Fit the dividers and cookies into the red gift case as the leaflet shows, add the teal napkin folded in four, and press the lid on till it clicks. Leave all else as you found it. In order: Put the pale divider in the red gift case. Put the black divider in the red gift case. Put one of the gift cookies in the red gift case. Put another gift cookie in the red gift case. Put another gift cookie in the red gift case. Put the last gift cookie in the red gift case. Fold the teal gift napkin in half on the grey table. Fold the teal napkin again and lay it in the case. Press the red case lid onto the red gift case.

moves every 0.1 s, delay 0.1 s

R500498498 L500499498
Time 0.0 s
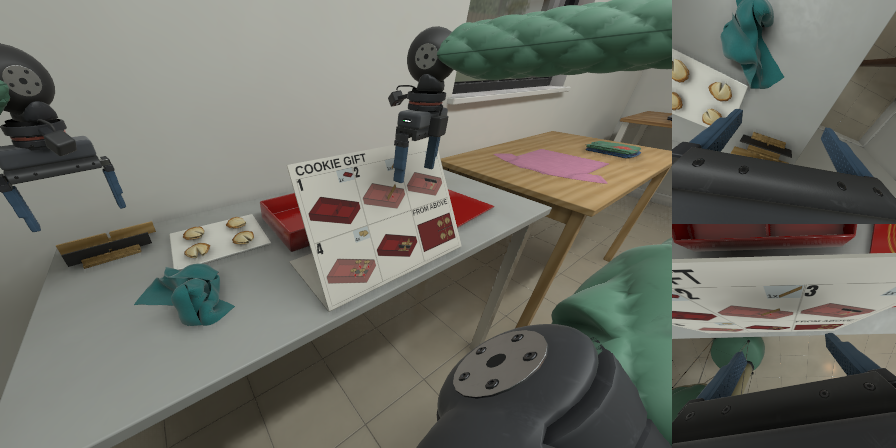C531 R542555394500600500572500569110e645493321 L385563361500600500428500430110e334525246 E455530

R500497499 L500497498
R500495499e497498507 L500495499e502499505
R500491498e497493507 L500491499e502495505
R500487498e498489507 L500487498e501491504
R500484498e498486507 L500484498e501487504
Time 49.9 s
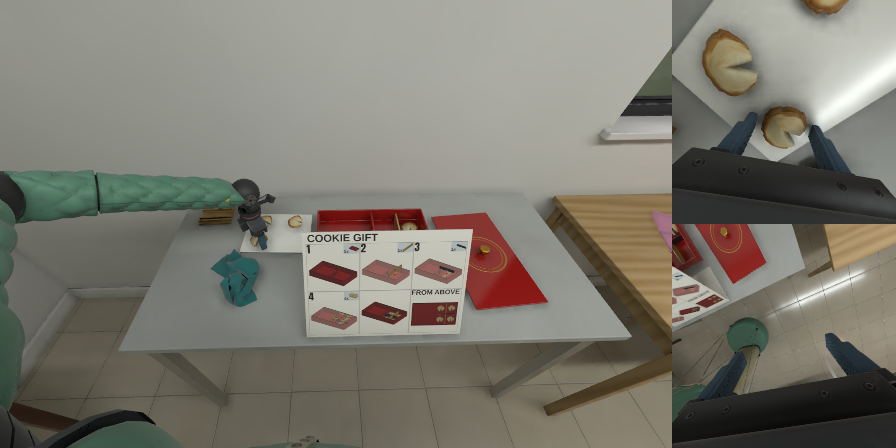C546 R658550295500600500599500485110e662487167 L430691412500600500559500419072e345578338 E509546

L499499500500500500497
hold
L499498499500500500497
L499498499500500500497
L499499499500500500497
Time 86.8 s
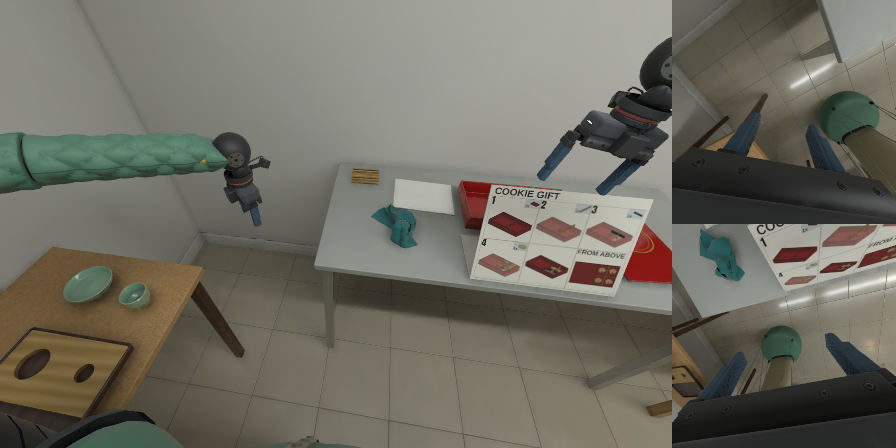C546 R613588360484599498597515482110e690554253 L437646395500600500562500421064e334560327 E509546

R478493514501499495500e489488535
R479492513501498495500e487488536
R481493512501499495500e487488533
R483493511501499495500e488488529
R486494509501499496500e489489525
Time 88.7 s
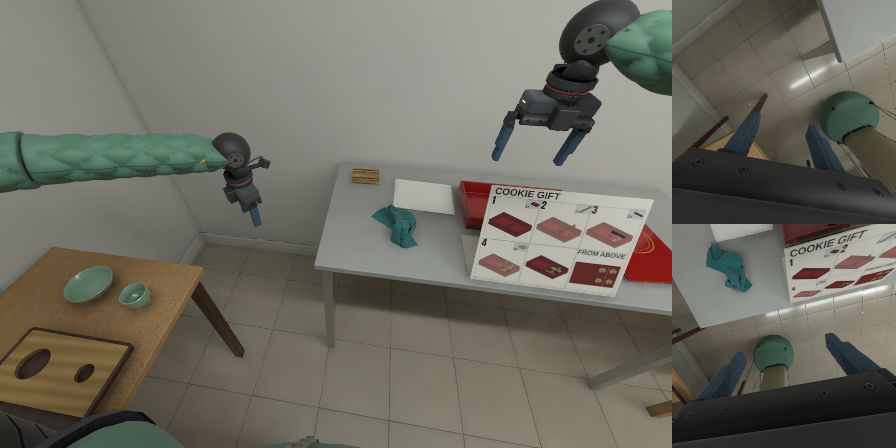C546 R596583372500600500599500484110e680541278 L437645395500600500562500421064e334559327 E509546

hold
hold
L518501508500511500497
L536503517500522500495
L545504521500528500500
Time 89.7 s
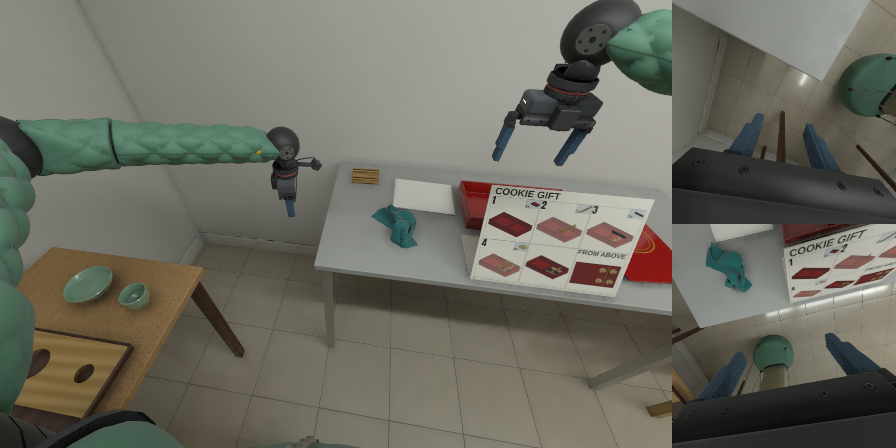C546 R596583372500600499599500484110e680541278 L467649409500600500500500400056e357562348 E509546

L547503523500530499500e551505531
L548505523501530500497
L546505522501530500500
L547505522501530500497
L546504522501530500500
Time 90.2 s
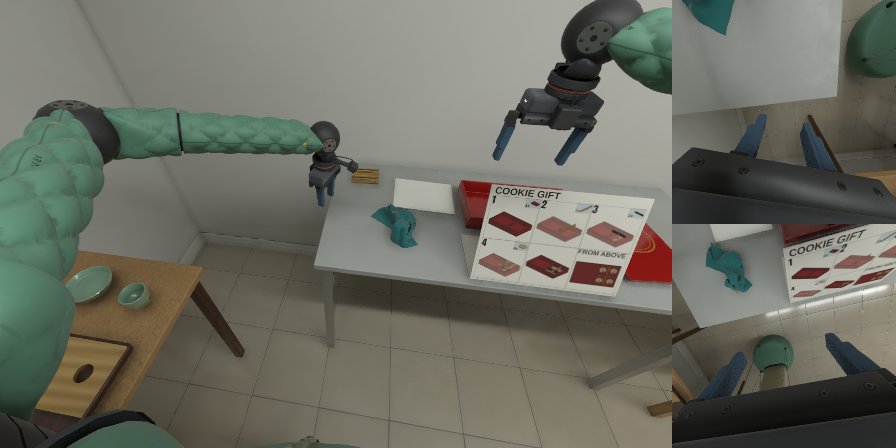C546 R596582371500600499599500484110e680541278 L493652422500600500446500416045e381563363 E509546

L546503522501530499500
L546503522501530499500
L545504522501529500495
L546504522501529500500
L545504522501529500500
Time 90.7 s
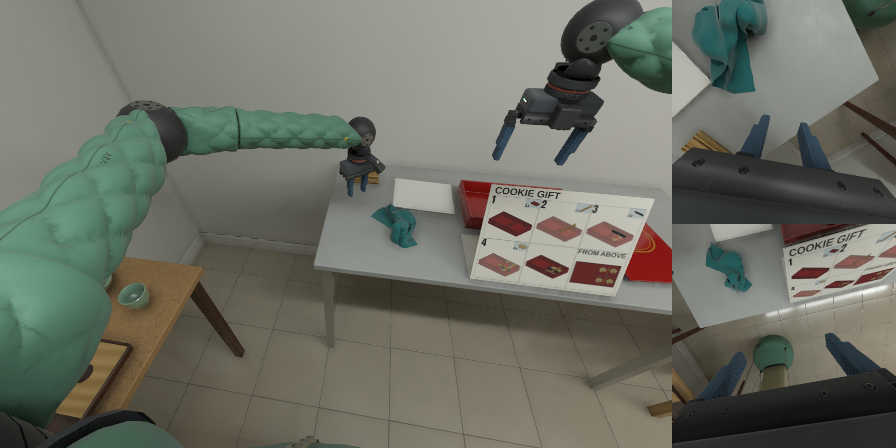C546 R595582371500600500599500484110e680541278 L518655434500600500410500457040e408567372 E509546

L538503519501525500500
L528502514501519500500
L514500507501511499500
L503498502501504499497
L498498499500500500497
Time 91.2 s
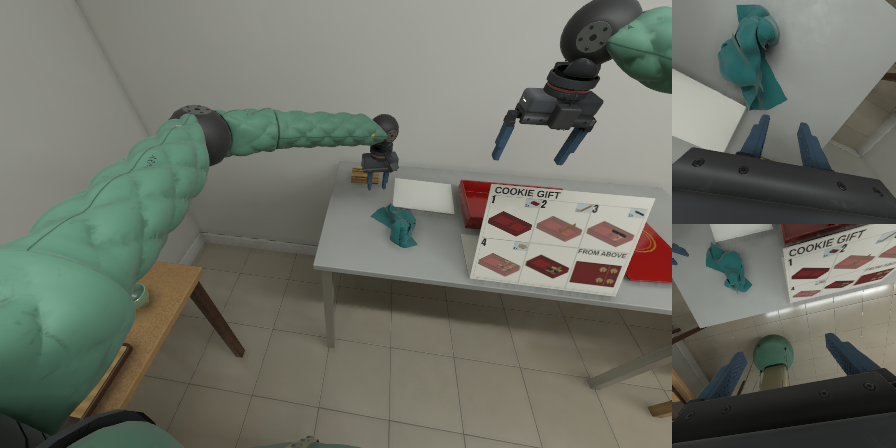C546 R595582371500600500599500484110e679541278 L533657442500600500400500490040e428570374 E509546

L499498498500499500497
hold
hold
hold
hold
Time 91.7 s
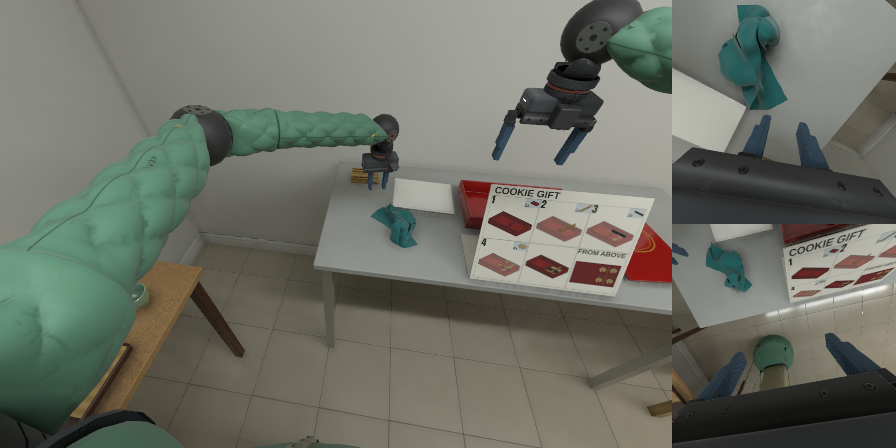C546 R595582371500600500599500484110e679541278 L534657442500600500401500490037e429570374 E509546

hold
hold
hold
L498498499
hold
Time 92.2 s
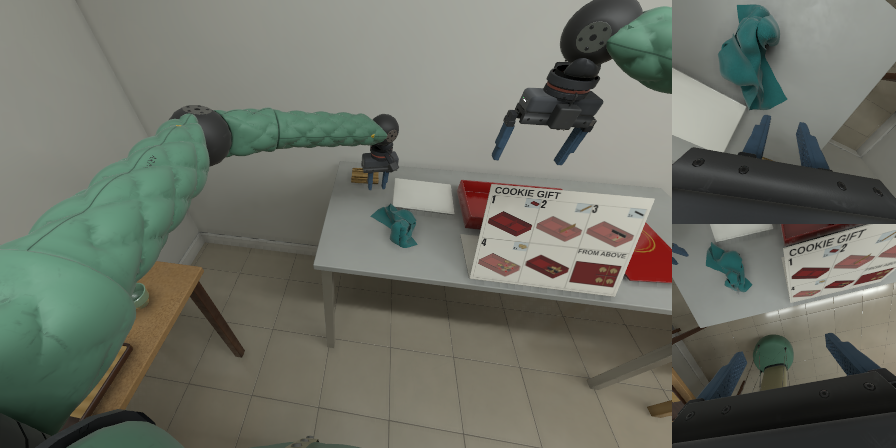C546 R595582371500600500599500484110e679541278 L534657442500600500401500490037e429570374 E509546

L498498499
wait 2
L500517500500501499500
L501536500
L501548499500502499500
L502549500e526530495
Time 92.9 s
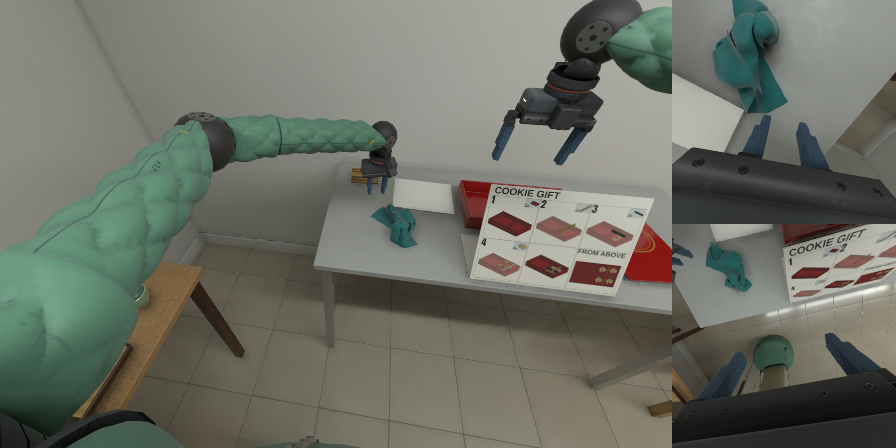C546 R595582371500600500599500484110e679541278 L534665442501600500400501491037e431575374 E509546

L501545500501501499500e524529494
L501537499
L499530499
L499525498
L498517499
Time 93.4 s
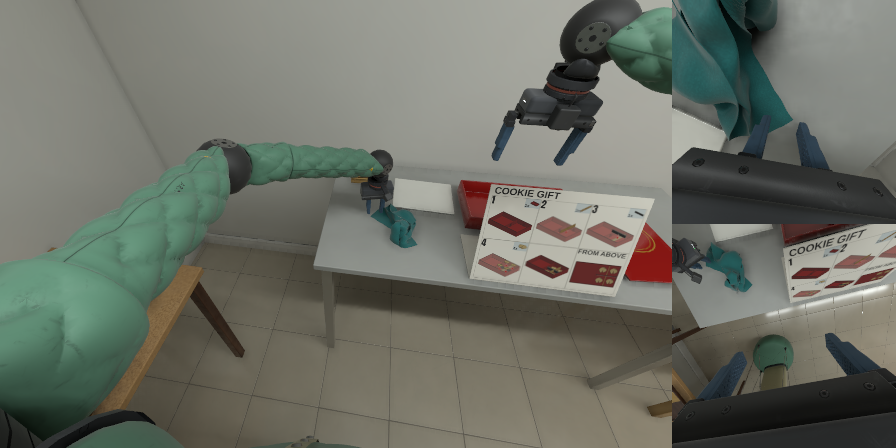C546 R595582371500600500599500484110e679541278 L535689442502600500400502492037e438588371 E509546

L499510499500500500492
L501503500500500499500
L503503500500500499490
L504503500
L504503499500500500490
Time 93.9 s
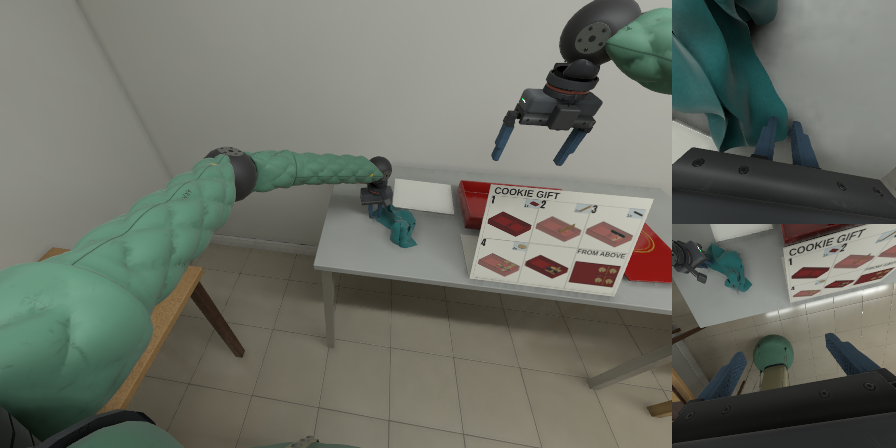C546 R595582371500600500599500484110e679541279 L536693443504600500400504493019e439590371 E509546

L505503499
L504503499500500500495
L505504498
L504504498
L503504498
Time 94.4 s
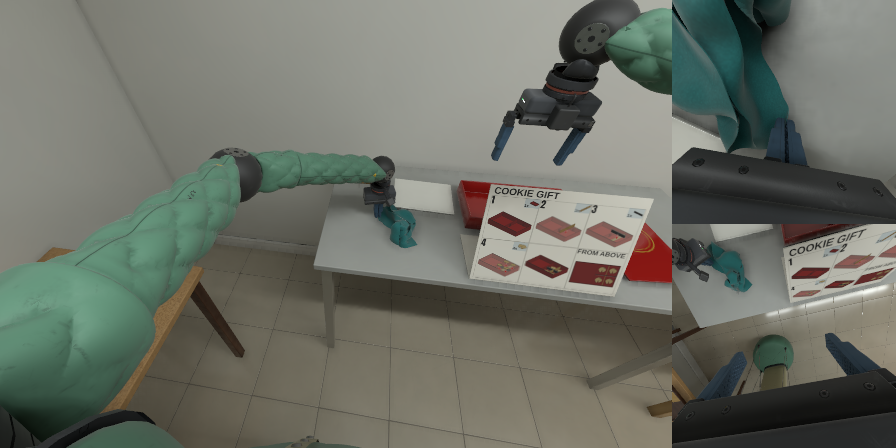C546 R595582372500600500599500484110e679541279 L539693444504600500400504492002e443591371 E509546

hold
hold
hold
hold
L498484497
L497464497
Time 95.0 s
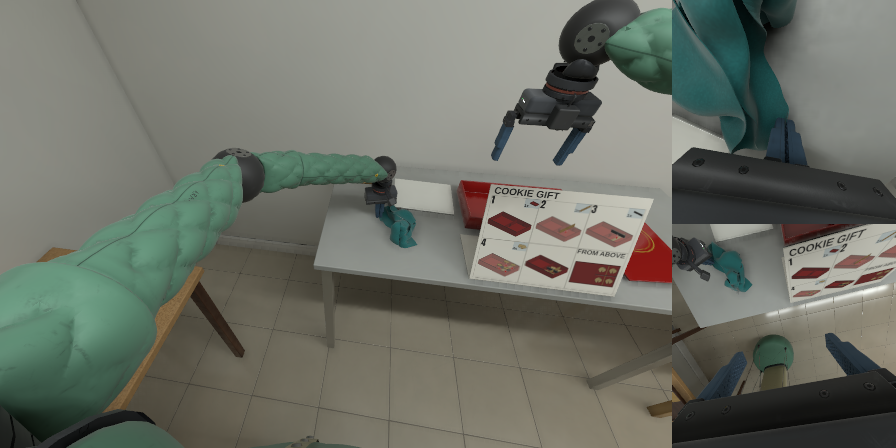C546 R595582372500600500599500484110e679541279 L540692443504600500400504492002e443591371 E509546

L496447498
R496496498502497500496 L495441496
R487495501506487498500 L494440496
R478494506511476497491 L495440495500499500500
R473493509513471495500e493497514 L494445496499492500500
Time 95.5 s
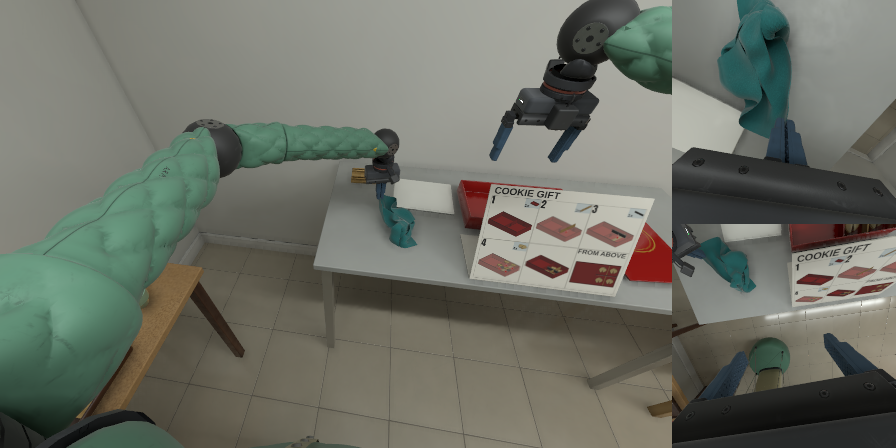C546 R592582372501600506600499498101e679541278 L537665442504600501400504492002e433577374 E509546

R473493509513471494496 L494451497499484500500
R473492509513471492500 L494454497499476501500
R474493509512471491496 L494457496498470501500
R473492508512472489500 L494458496498466500500e501481501
R473492507512472488495 L493458496499466500500
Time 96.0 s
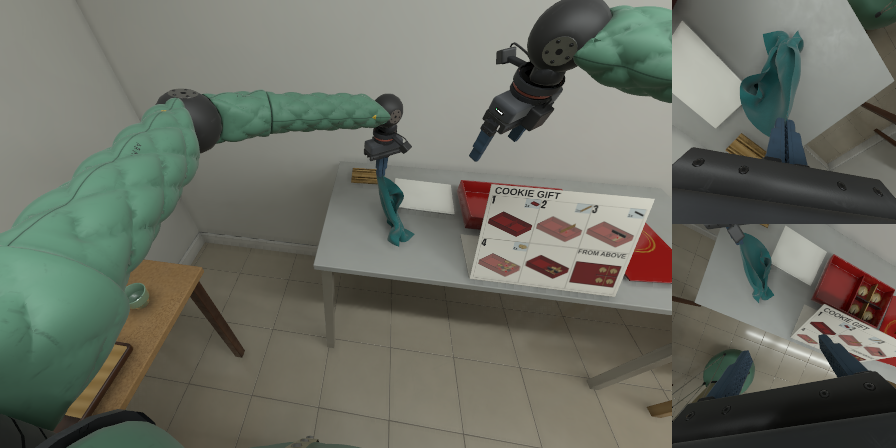C546 R578579378505595530585480548093e676539284 L535640440503600500411503454002e426563375 E509546

R472491508513472487500 L493456495499465500500
R473492508512473485496e489495517 L492458495499465500500
R473491508512474483500 L492458496499466500500
R473491508511475482496 L492459496499466500500
R473491508511476481500 L493458496499466500500
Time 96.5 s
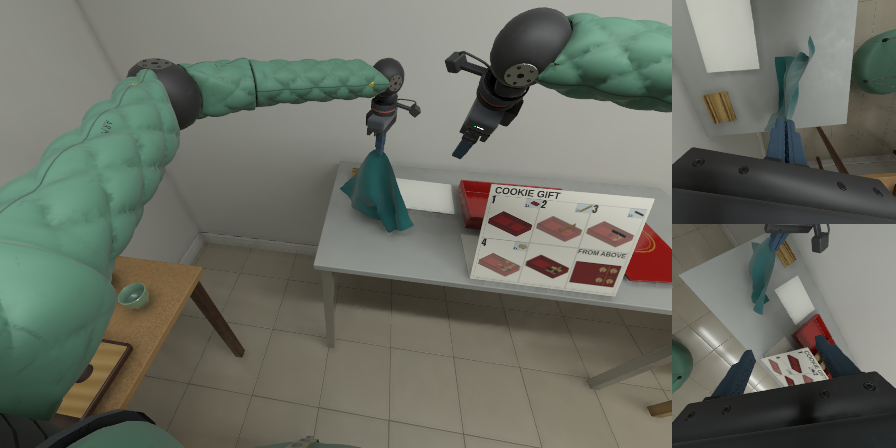C546 R565574383509584554542448574080e671534292 L532618439503600501457502410002e421550375 E509546

R473492507511477481495 L493459495499466500500e502481499
R472491507511477479500 L493457495499465500500e504477499
R473490507511478477496 L492457495499465500500e502479498
R473490507511479476500 L492458495499466500500
R473490507510481476496e478484521 L491458495499466501500
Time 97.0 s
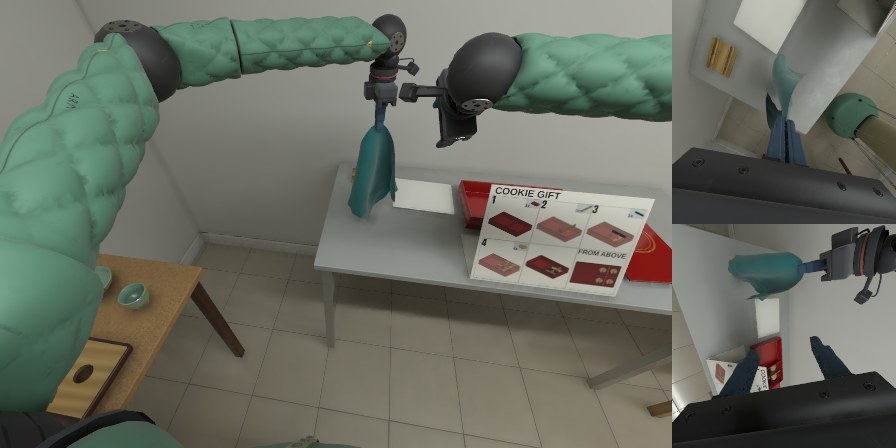C546 R549570388512565575479427566071e661527304 L528594436502600500527500404002e416535372 E509546

R473491507510483475500 L492458495499466501500
R472490507510483473496 L493457495499465500500
R472490507510484472500 L493458495500466500500
R473490506510486472495e470478521 L492458495500466500500
R472491506510487471500e467475521 L492458495500465500500
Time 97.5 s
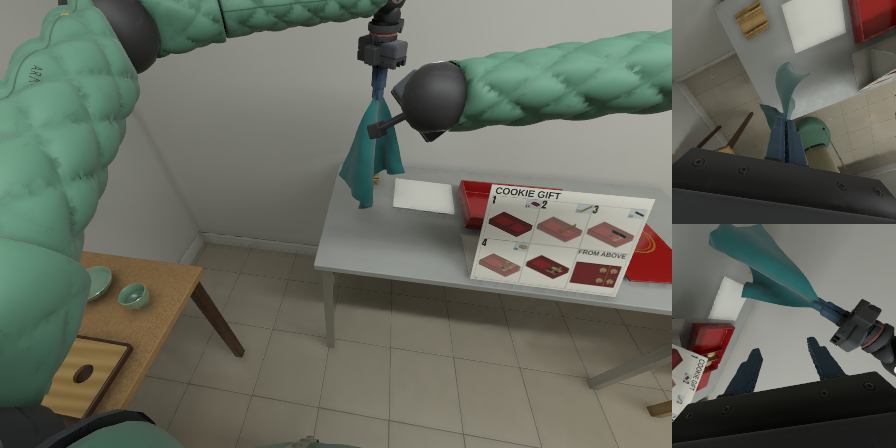C546 R537566392514546588433439542058e651517313 L525574434501600500575499433002e414525370 E509546

R472489506510489470496e464475521 L492458495499466500500
R473490505510491470500e462474520 L492462496499469501500
R472490505510492470496 L494467496500473501500
R474490506509493471500 L496480497500484500500
R476491505508495473500
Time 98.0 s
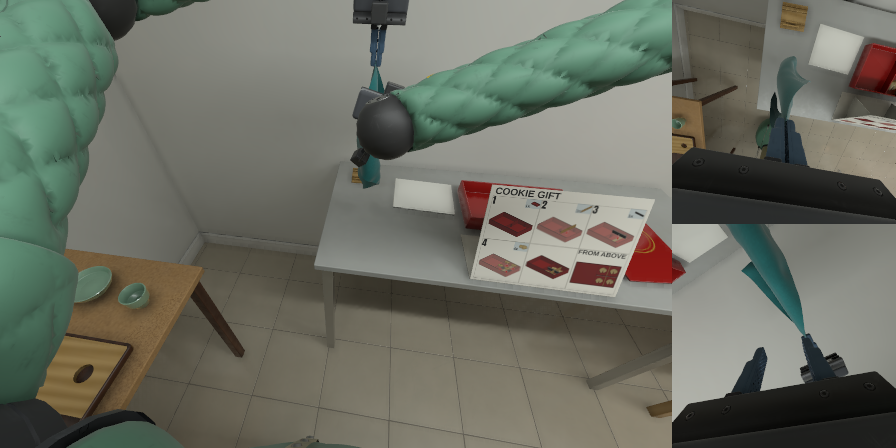C546 R523562396515521597404481519050e631501323 L522555433500600500599500483002e414512367 E509546

R486494502505498483500
R495497500
hold
hold
hold
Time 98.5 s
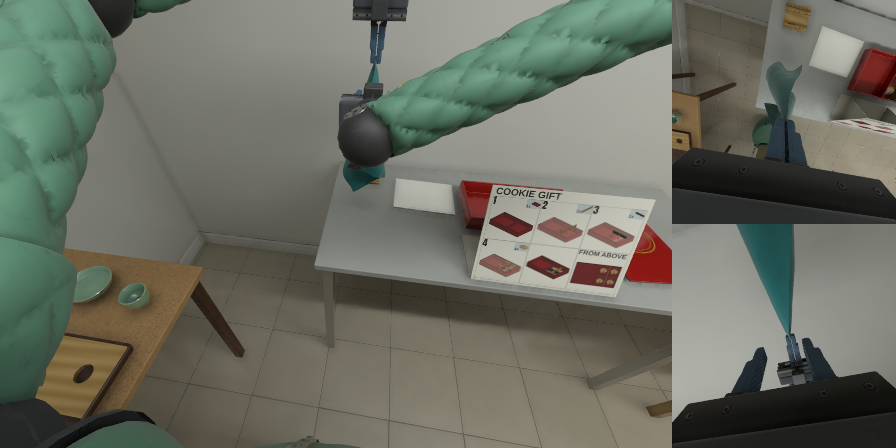C546 R518560397515512598401500515050e619493326 L522555433501600500599499485002e414512366 E509546

hold
L500498498
L501499498
hold
hold
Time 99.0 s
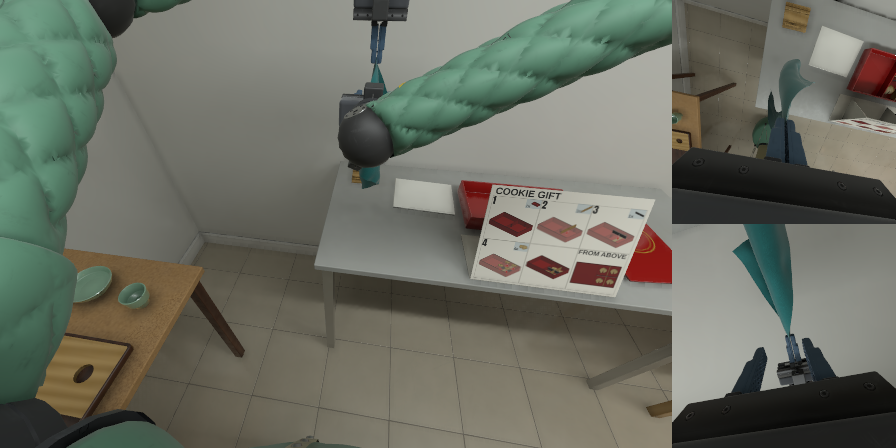C546 R518560397515512598401500515050e619494326 L523555433501600500599499485002e414512366 E509546

hold
hold
hold
hold
hold
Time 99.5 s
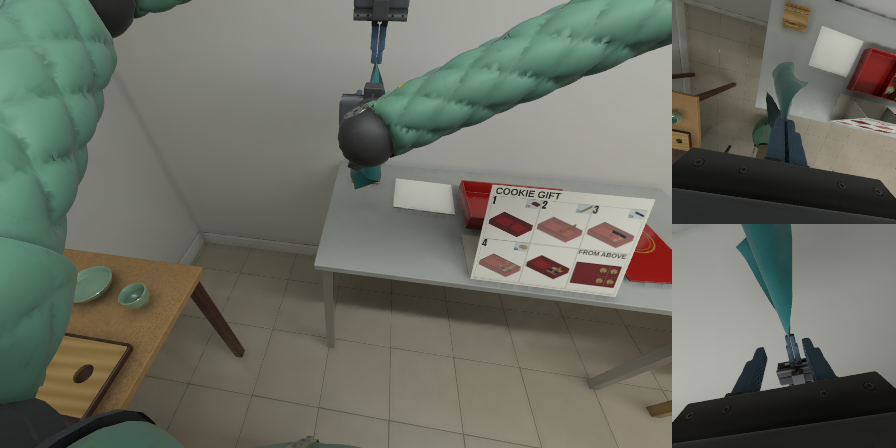C546 R518560397515512598401500515050e619494326 L523555433501600500599499485002e414512366 E509546

hold
hold
hold
hold
hold
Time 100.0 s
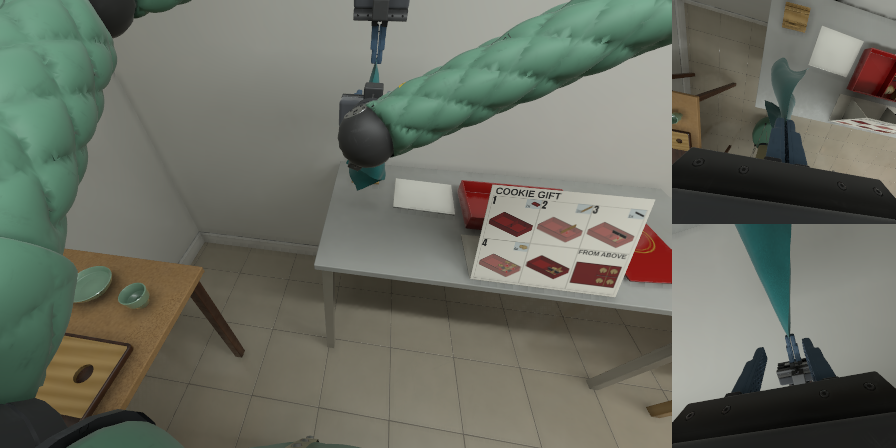C546 R518560397515512598401500515050e619494326 L523555433501600500599499485002e414512366 E509546

hold
hold
hold
hold
hold
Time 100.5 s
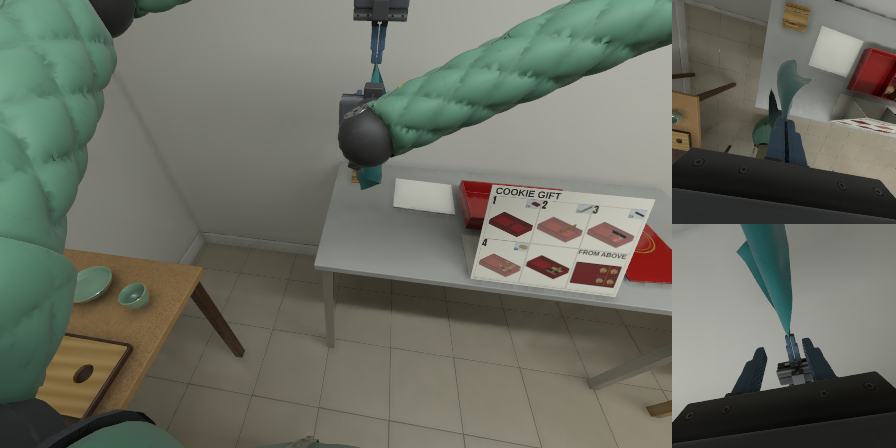C546 R518560397515512598401500515050e619494326 L523555433501600500599499485002e414512366 E509546

hold
hold
hold
hold
hold
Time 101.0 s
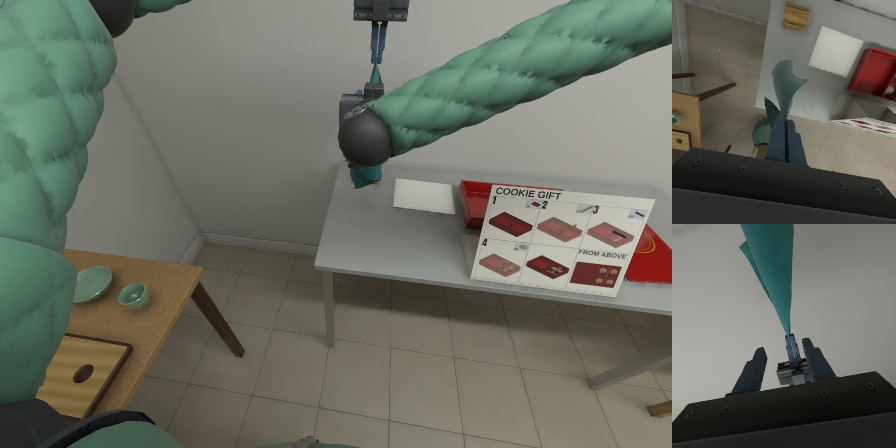C546 R518560397515512598401500515050e619494326 L523555433501600500599499485002e414512366 E509546

hold
hold
hold
hold
hold
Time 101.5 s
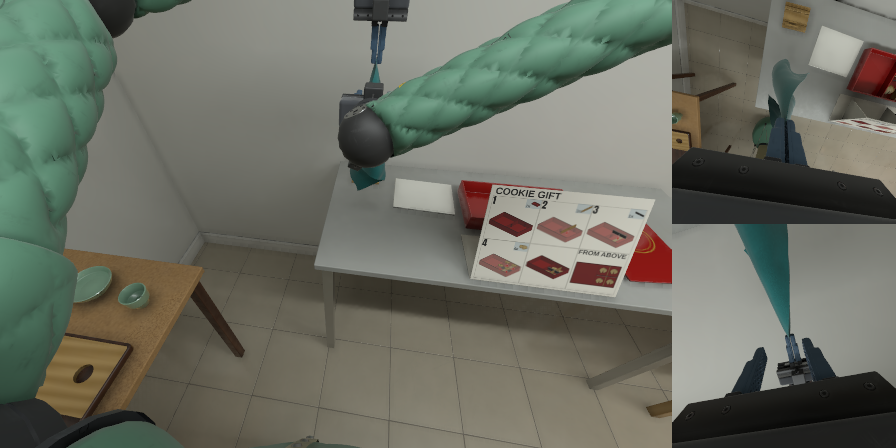C546 R518560397515512598401500515050e619494326 L523555433501600500599499485002e414512366 E509546

hold
hold
hold
hold
hold
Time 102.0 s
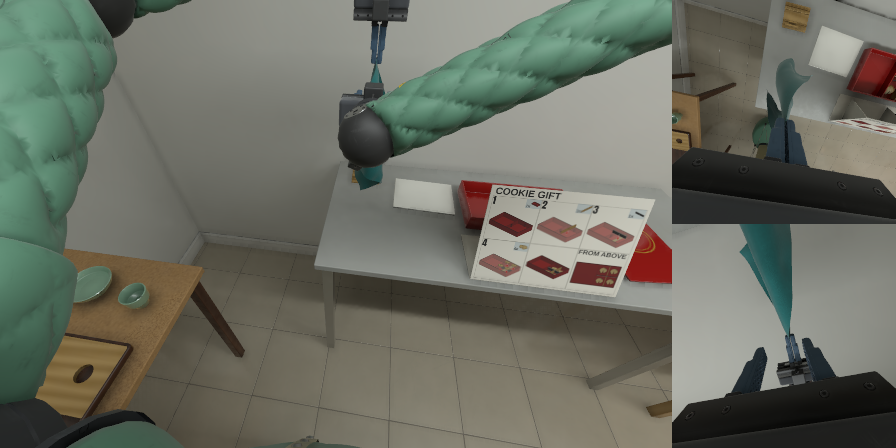C546 R518560397515512598401500515050e619494326 L523555433501600500599499485002e414512366 E509546

hold
hold
hold
hold
hold
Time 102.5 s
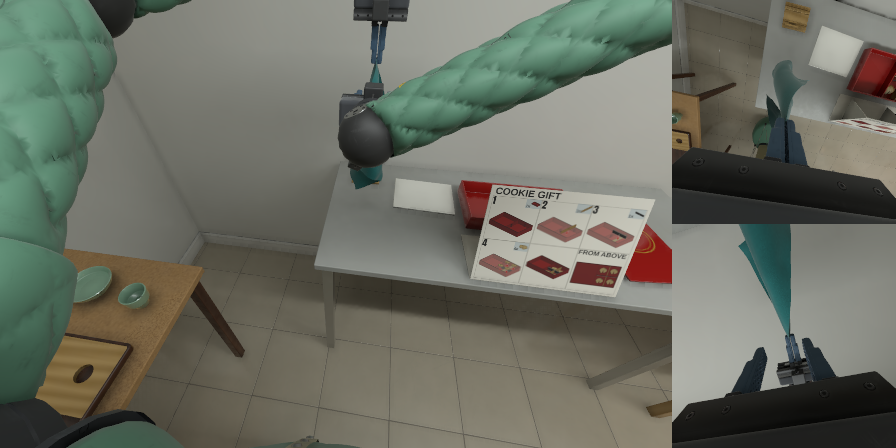C546 R518560397515512598401500515050e619494326 L523555433501600500599499485002e414512366 E509546

hold
hold
hold
hold
hold
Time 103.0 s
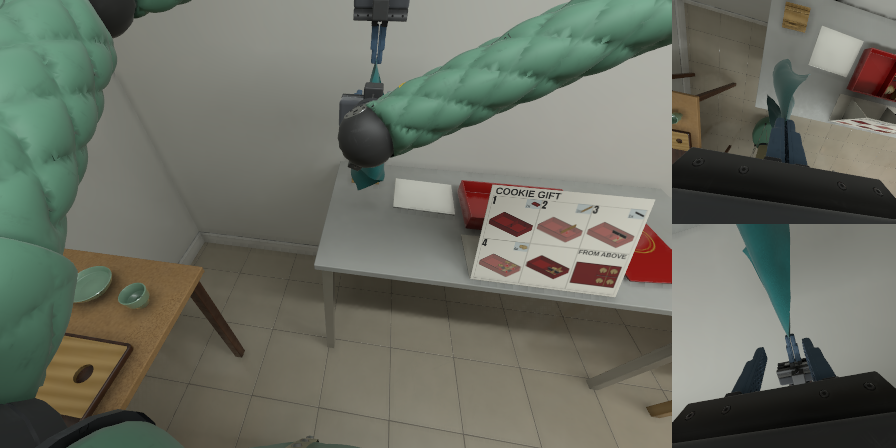C546 R518560397515512598401500515050e619494326 L523555433501600500599499485002e414512366 E509546

hold
hold
hold
hold
hold
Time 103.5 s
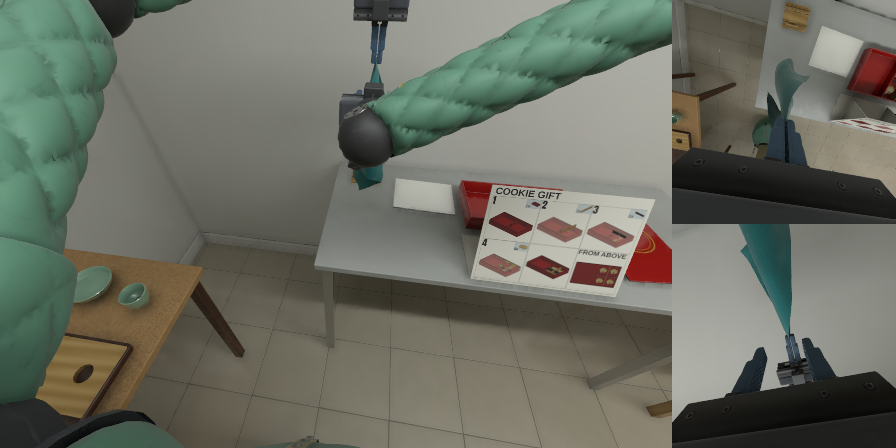C546 R518560397515512598401500515050e619494326 L523555433501600500599499485002e414512366 E509546

hold
hold
hold
hold
hold
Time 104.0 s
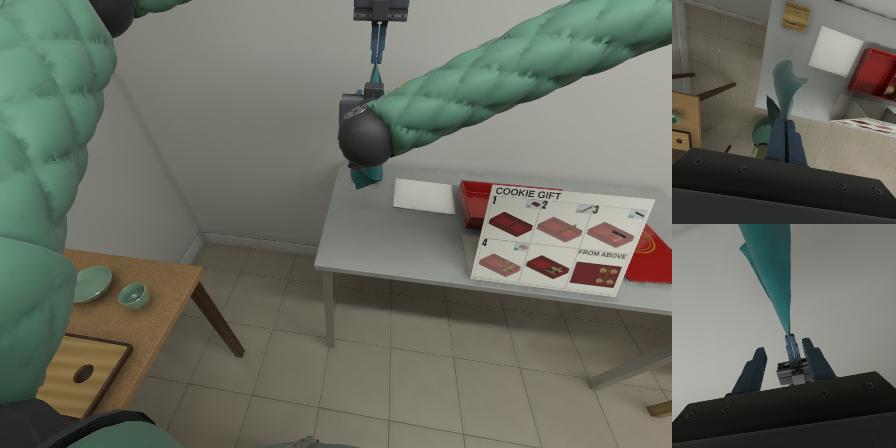C546 R518560397515512598401500515050e619494326 L523555433501600500599499485002e414512366 E509546

hold
hold
hold
hold
R502498514e500504503
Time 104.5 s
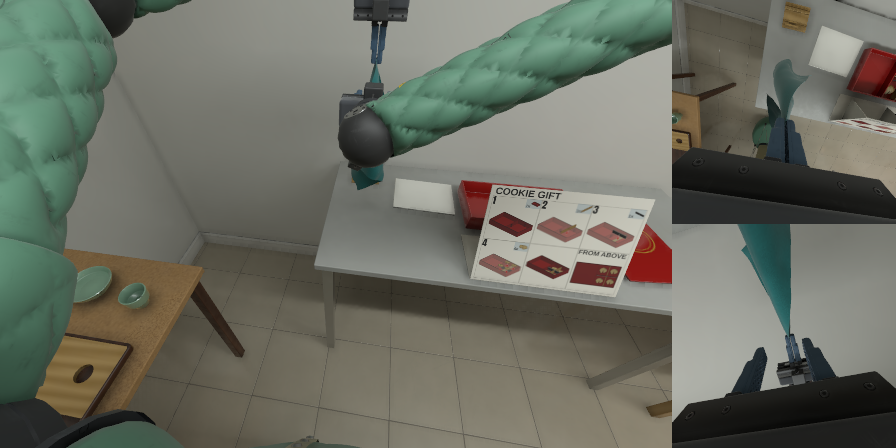C546 R518560397515512598401500515050e619494326 L523555433501600500599499485002e414512366 E509546

R503498532e500507504
R504498543e500510506
R505498544e499512507
R505497539e498511507
R504498532e498511507
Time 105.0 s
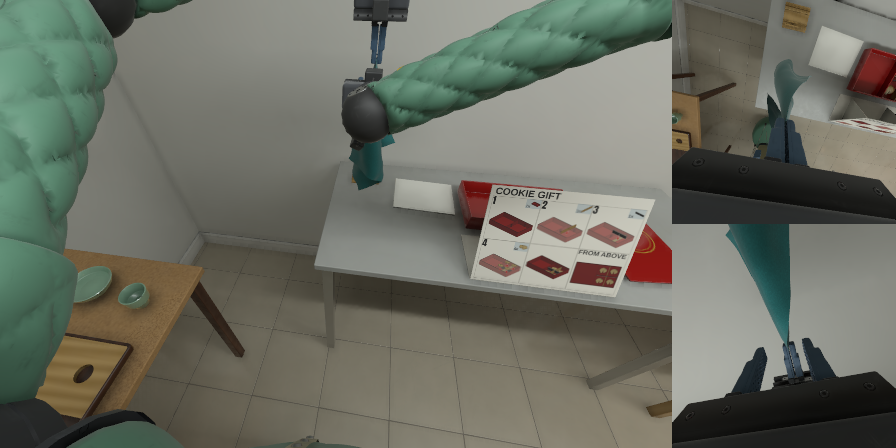C546 R520559416516512598401500516050e619495327 L523555433501600500599499485002e414512366 E509546

R504498527
R503498522
R503498520500499500500
R503498518
R502499511
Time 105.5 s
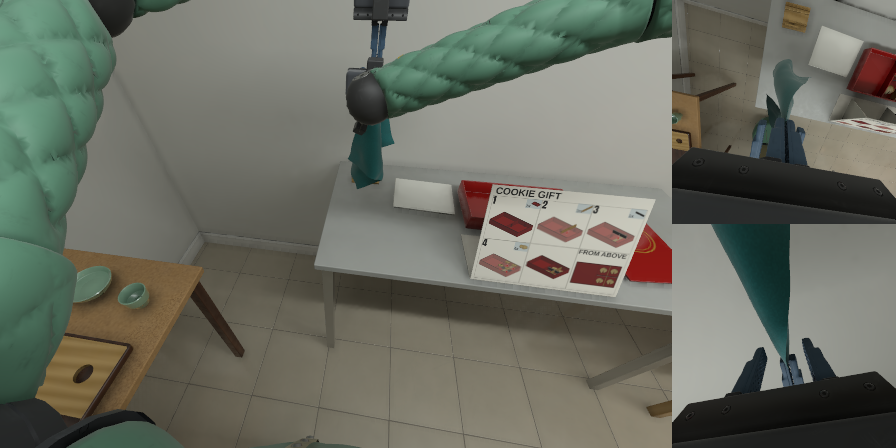C546 R523559432515512598401500515050e618498329 L522554432501600500599499485002e414511366 E509546

hold
hold
R500498498500500500460
R500498498500500500460
R500498498500500500460
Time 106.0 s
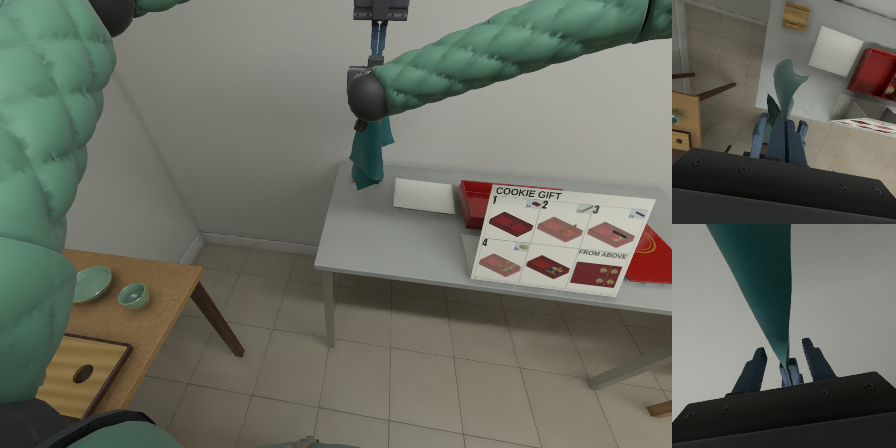C546 R523559432515512598401500515042e618498329 L522554432501600500599499485002e414511366 E509546

R500498499500500500477
hold
R500499499500500500497
hold
hold
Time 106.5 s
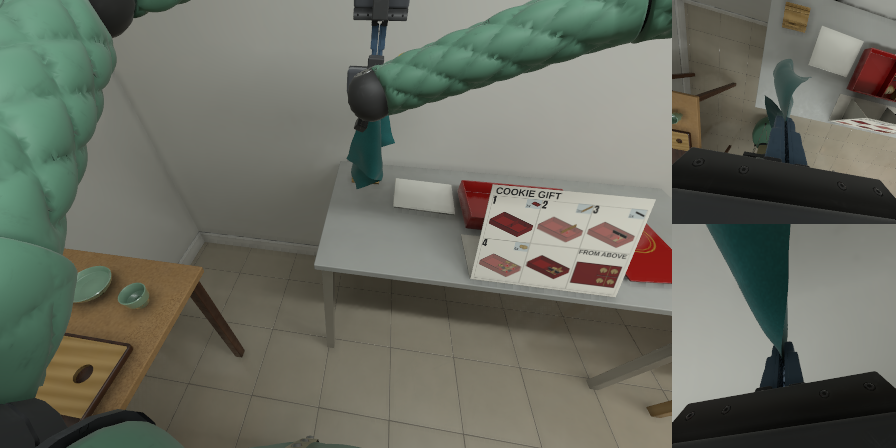C546 R523559433515512598401500515004e618498329 L522555432501600500599499485002e414511366 E509546

R500500498
R499511497499500500500
R499524497498500500500e494516511
R500531497497500501500e494519512
R500532496496500501500
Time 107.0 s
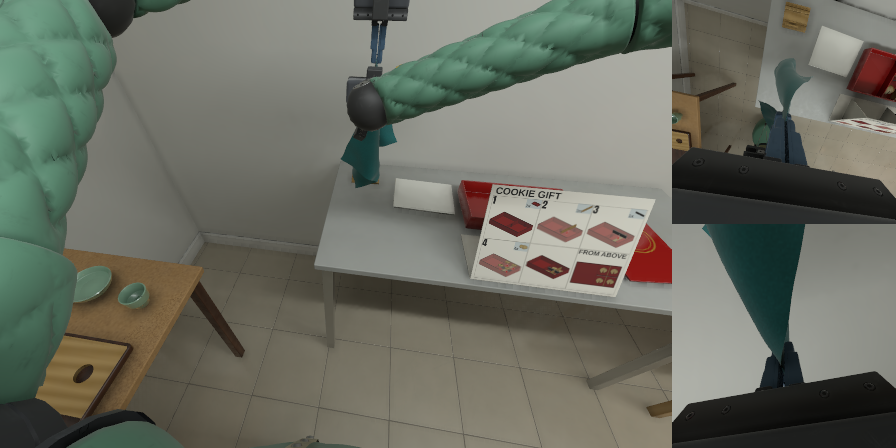C546 R522567432515514598401500515004e618501331 L522554432501600500599499485002e414512366 E509546

R499531495496500500500
R499531493496500500500
R499530491497500501500
R499531490498500501500e495522511
R499530489
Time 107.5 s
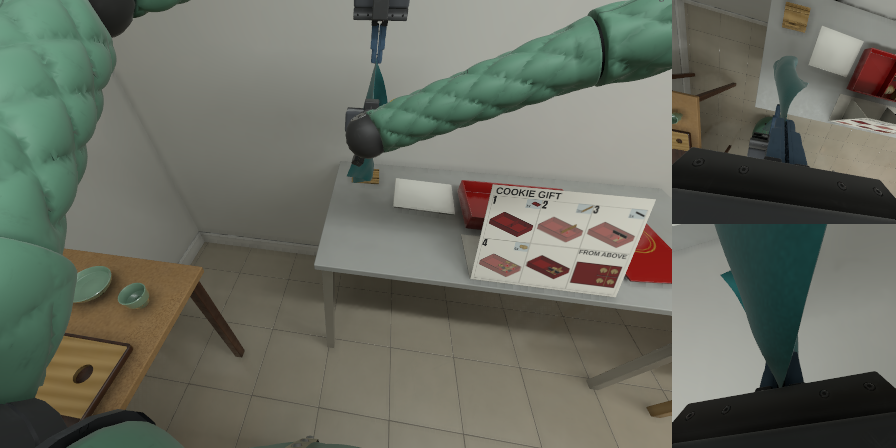C546 R522586429514521597401500515004e616511335 L522554432501600500599499485002e414511366 E509546

R499530486
R498528484
R497527483
R497526481e493520509
R498526480
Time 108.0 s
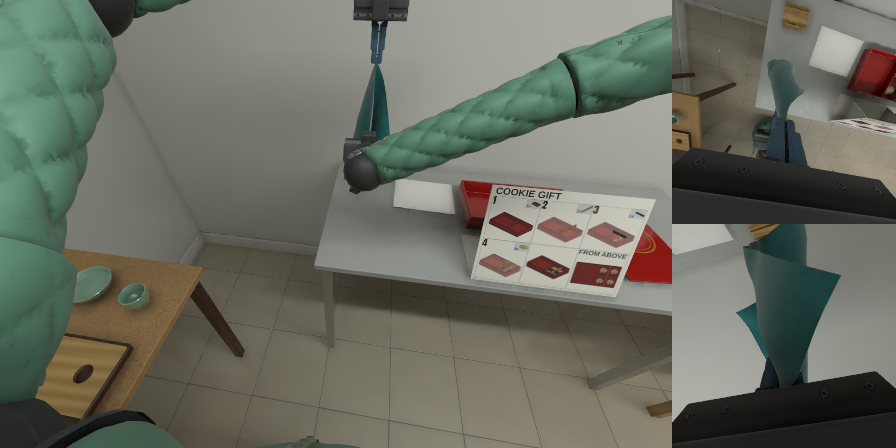C547 R521602421515522597401500515004e615520339 L522555432501600500599499485002e414511366 E509546

R497521481
R498519483
R498516484
R498514485
R499508490
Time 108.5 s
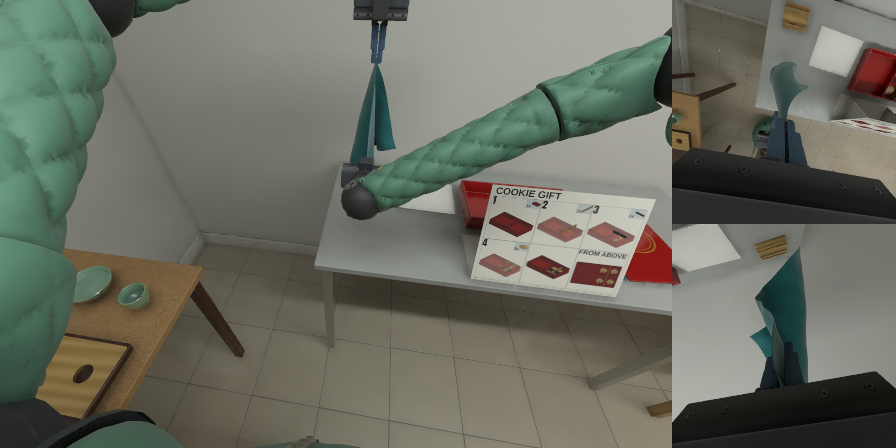C546 R520612413514522597401500515004e614526341 L522554432501600500599499485002e414511366 E509546

hold
hold
R500498499500500500495
hold
hold
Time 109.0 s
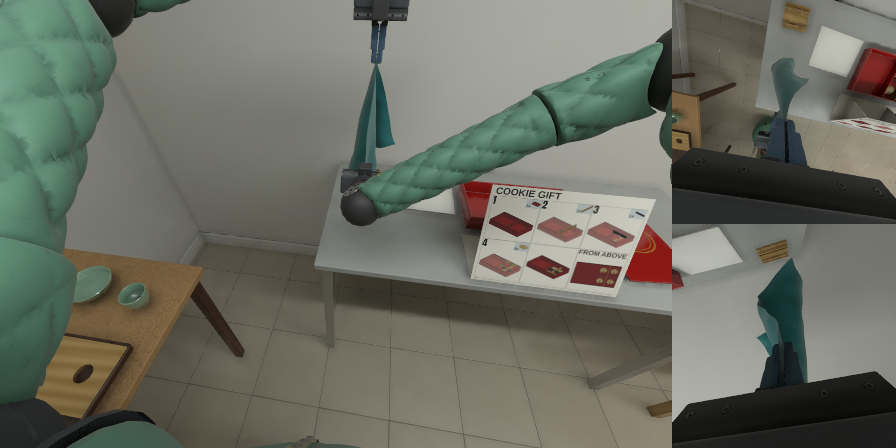C546 R519613412514522597401500515002e613528342 L523554432501600500599499485002e414511366 E509546

hold
hold
hold
hold
hold
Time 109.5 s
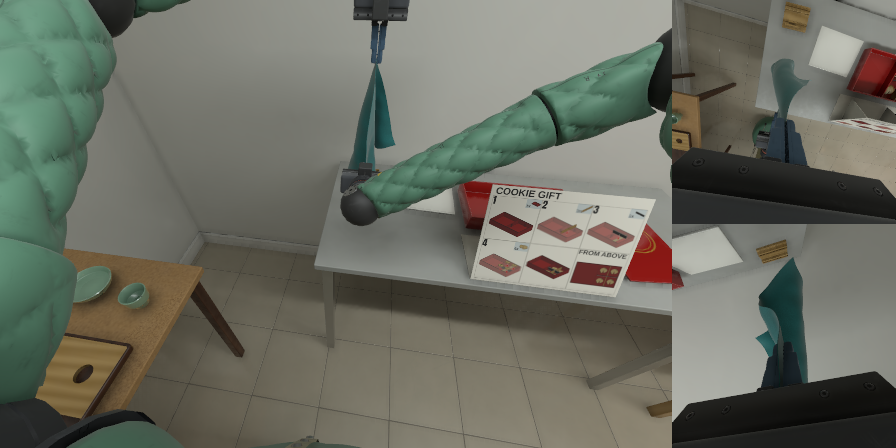C546 R519613412514522597401500515002e613528342 L523554432501600500599499485002e414512366 E509546

hold
hold
hold
hold
hold
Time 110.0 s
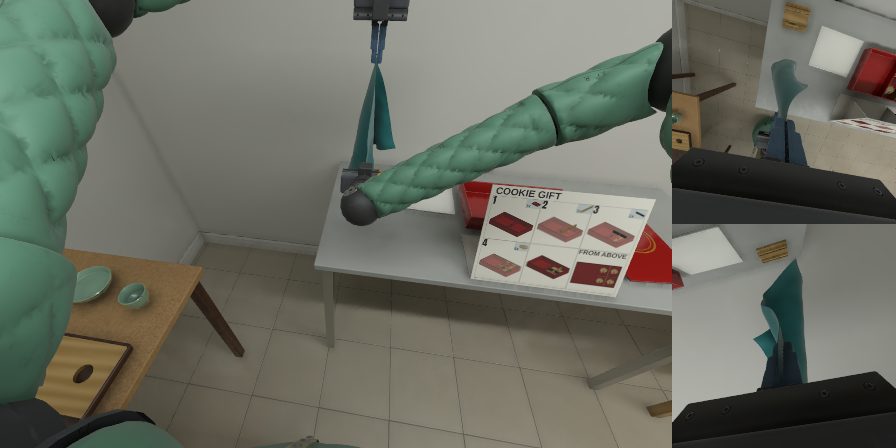C546 R519613412514522597401500515002e613528342 L523554432501600500599499485002e414511366 E509546

hold
hold
R495502492493500501500 L497512501498500500500
R490505484485500502500e498498500 L493527504496500501500
R488506481482500502500e500495499 L491536506496499501500
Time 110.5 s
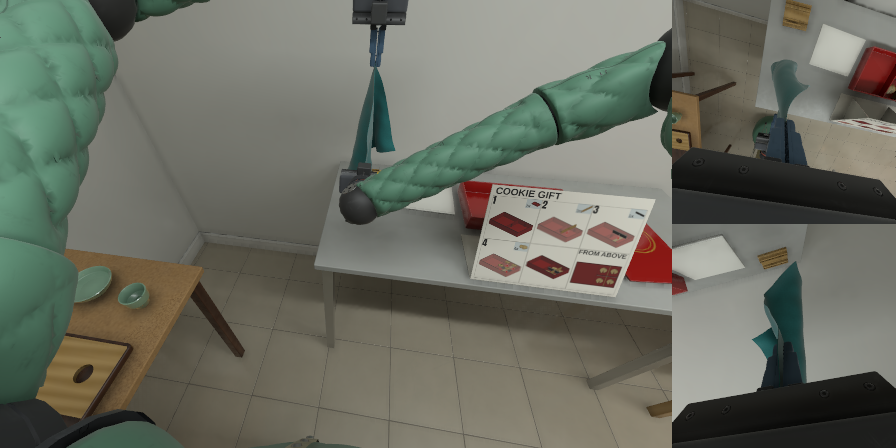C546 R518614410514528595401500515002e613528342 L521558433500600498599499485002e413513367 E509546

R487505481482500503500e500497499 L491536507496500501500
R488506481483500503500 L490535506495500501500
R488505480483500503500 L491537506495500501500
R489505479482500502500 L491537506495500500500
R488505479482500502500 L491536506495500500500
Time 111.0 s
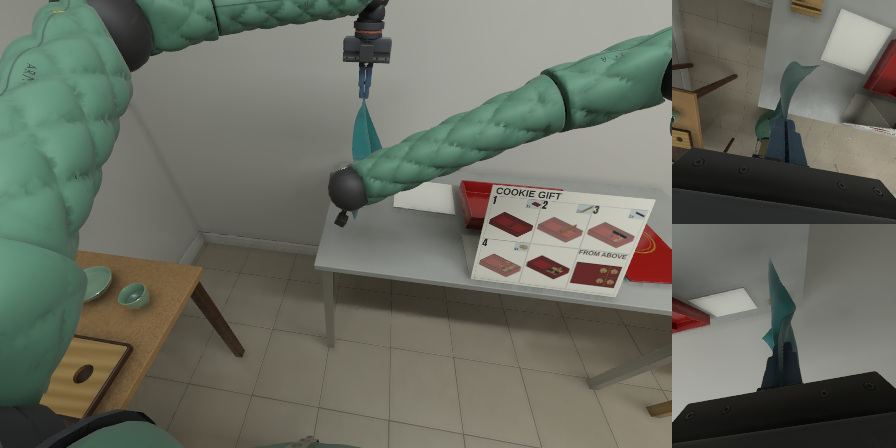C546 R512618400512557581401500515002e614524341 L517579437499599489599500485002e413524369 E509546

R487504479482500503500 L491536506495500501500
R488504480483500503500 L492535506496500501500e515523507
R488504479483500503500 L492536506496500501500
R488504479483500503500 L491534505496500501500
R489503479483500502500 L492531504496500501500
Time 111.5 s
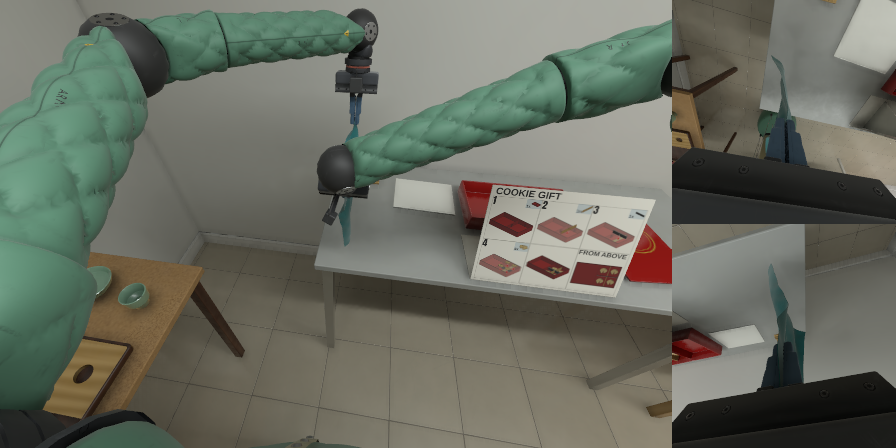C547 R504621388508582556401500515002e613524341 L511601442497598479599500485002e414537372 E509546

R491504481484500502500 L494526504497500501500
R499511486491500503500e504512501 L503523501498500502500
R509517493497500504500 L512522498500500503500
R516519496500500504500 L518521496501500504500
R518520496501500504500 L519521496501500505500
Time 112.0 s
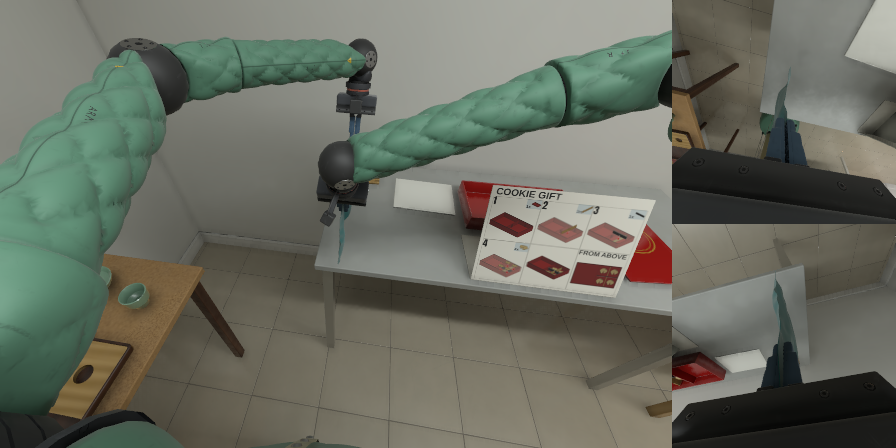C547 R505627383504590543401497515002e616527340 L513614443494597476599502485002e419543373 E509546

R516521496501500504500 L518521496501500504500
R515521496501500504500 L518521496501500504500
R516521496501500504500 L519522496501500503500
R518522496501500503500 L523523495501500503500
R521522496501500502500 L526523495
